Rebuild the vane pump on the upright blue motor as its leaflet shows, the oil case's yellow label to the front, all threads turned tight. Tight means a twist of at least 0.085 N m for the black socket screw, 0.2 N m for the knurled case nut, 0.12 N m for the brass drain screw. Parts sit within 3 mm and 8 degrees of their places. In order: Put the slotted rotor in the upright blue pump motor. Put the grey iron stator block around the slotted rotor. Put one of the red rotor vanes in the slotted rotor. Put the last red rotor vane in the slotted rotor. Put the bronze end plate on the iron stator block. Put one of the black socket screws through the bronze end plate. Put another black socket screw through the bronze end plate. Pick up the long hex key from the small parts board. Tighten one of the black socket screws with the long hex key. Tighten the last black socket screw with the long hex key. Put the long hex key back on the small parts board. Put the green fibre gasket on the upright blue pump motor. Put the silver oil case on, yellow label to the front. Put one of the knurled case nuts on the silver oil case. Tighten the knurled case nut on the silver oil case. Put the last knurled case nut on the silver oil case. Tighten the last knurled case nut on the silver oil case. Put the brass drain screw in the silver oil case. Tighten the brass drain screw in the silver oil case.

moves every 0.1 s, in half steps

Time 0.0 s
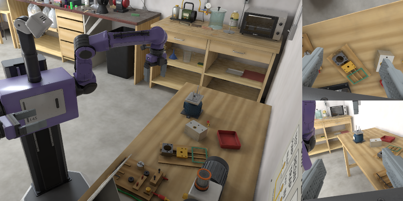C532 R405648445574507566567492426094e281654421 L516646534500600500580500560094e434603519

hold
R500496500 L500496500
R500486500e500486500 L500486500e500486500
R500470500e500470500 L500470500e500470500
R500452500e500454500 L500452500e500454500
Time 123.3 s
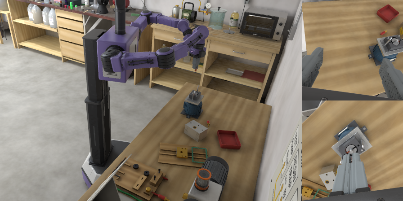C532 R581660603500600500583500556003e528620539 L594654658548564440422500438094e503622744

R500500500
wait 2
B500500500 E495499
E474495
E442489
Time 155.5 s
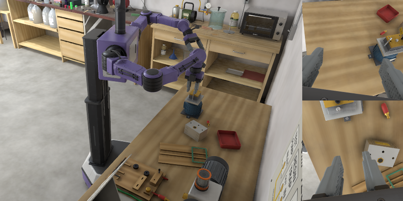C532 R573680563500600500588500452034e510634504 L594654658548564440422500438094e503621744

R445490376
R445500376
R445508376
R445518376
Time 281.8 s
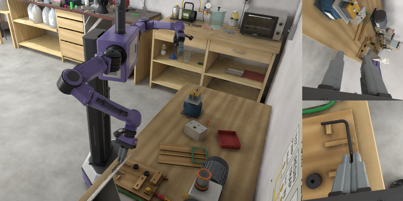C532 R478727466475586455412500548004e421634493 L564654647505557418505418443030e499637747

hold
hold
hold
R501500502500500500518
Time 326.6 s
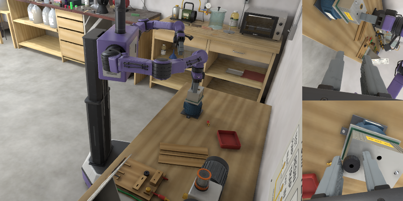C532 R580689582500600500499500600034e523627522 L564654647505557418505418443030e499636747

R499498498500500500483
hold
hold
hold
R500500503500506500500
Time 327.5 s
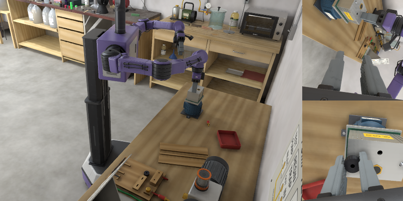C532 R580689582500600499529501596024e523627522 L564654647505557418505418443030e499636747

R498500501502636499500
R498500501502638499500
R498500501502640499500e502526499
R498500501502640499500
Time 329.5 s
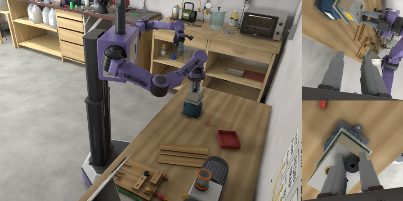C532 R580689582501600499406500466024e522651524 L564654647505557418505418443030e499637747

R497500503502640499500
R498500504503638500500
R500500503503624500500e495536519
R500500503502602499500
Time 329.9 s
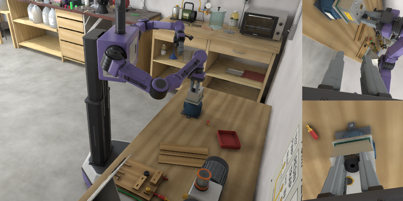C532 R580689582500600499416501555024e522657527 L564654647505557418505418443030e499637747

R500500503500566500500
R500500503500532500510
hold
hold
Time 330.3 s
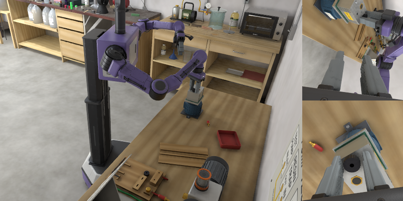C532 R580689582500600499436501577034e521659528 L563654647505557418505418443030e499636747

hold
R499500498500494500500
R499500498500470500500
R499500498500438500500
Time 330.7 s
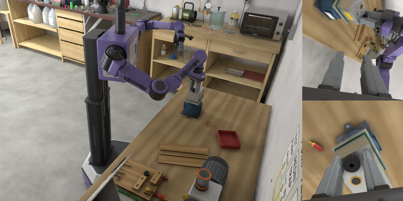C532 R580689582500600499432501573034e521659528 L564654647505557418505418443030e499636747

R500500500500402500500
R500498500500376500500
R500498500500364500500
R499498498500360500500
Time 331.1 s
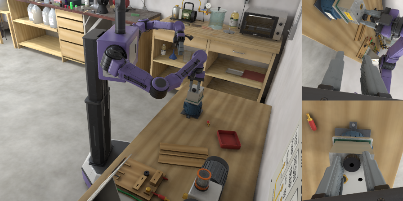C532 R580689582501600499401501516034e522654525 L564654647505557418505418443030e499636747

R500500500498360501500
R500500500498358501500e502472490
R500500500498360501500
R500500500500360500500
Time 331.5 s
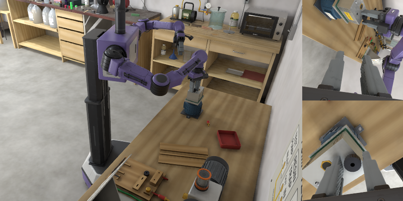C532 R580689582500600499423500436034e522649523 L564654647505557418505418443030e499636747

R500500500500360500500
R500498500500358500500
R500498500498358501500
R500498500498358501500
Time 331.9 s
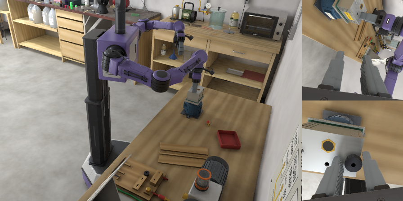C532 R580689582501600499497499400034e523643522 L563654647505557418505418443030e499636747

R500500500498360501500e499476496
R499500498501360502500
R499500498501360502500
R499500498500360500500
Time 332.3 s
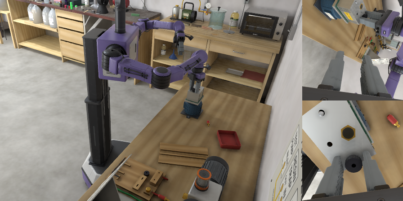C532 R580689582500600500573499432034e523638521 L564654647505557418505418443030e499636747

R500498500500358500500
R500498500498358501500e502476499
R500498500498358501500
R500500500498360501500
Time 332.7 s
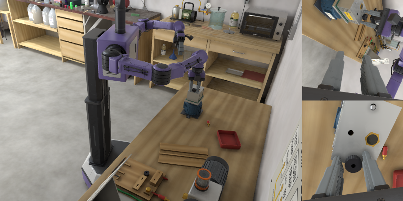C532 R580689582501600499600499500034e523633521 L563654647505557418505418443030e499636747

R500500500500360500500
R500500500500360500500
R500500500498358501500e500482503
R500500500498362501500
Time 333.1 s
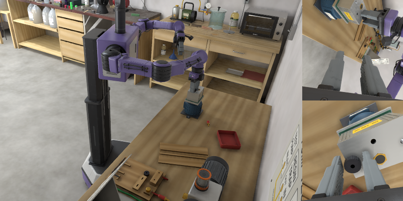C532 R580689582501600500558500581034e523629521 L563654647505557418505418443030e499636747

R500500500498376501500
R500498500500396500500
R500498500500434500500
R500498500500468500500
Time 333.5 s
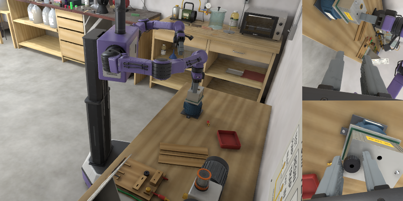C532 R580689582501600500496500600034e522626521 L564654647505557418505418443030e499636747

hold
hold
hold
R500500500500500500483
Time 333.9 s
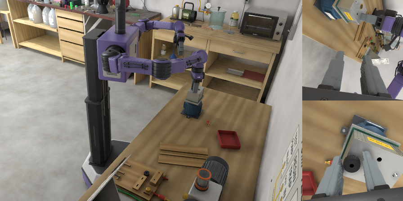C532 R580689582501600500493501600034e523626522 L564654647505557418505418443030e499637747

hold
hold
hold
R498500501500516500500
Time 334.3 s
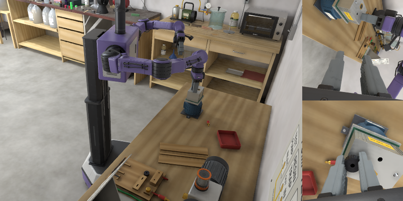C532 R580689582501600499493501600023e523626522 L564654647505557418505418443030e499637747

R498500501501546502493
R498500501501582502504
R498500501500612500500e502522499
R498500501502630499500
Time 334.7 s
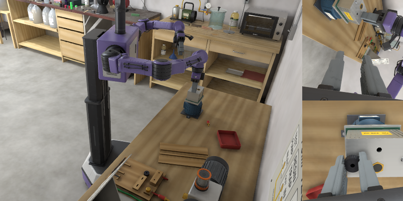C532 R580689582500600499541501591023e523627522 L564654647505557418505418443030e499637747

R498500501502640499500
R498500501502642499500
R498500501502642499500
R498500501502640499500
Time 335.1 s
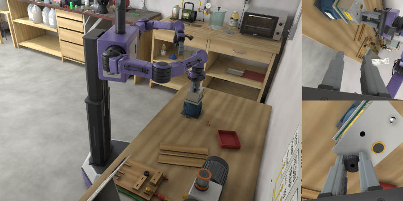C532 R580689582500600499596500529023e523631521 L564654647505557418505418443030e499636747

R498500501502640499500e500528497
R498500501502640499500
R498500501500642497500
R498500501500642497500
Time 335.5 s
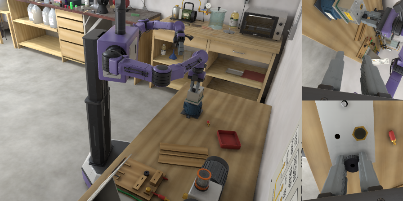C532 R580689582500600499585500448023e523635521 L564654647505557418505418443030e499637747

R498500501500642497500e497536500
R498500501500640497500
R498500501500640497500
R498500501500640497500
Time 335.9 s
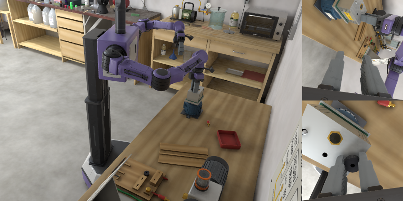C532 R580689582500600499528499404023e523641522 L564654647505557418505418443030e499636747

R498500501502642499500
R498500501502642499500
R498500501502642499500
R498500501502640499500e498540510
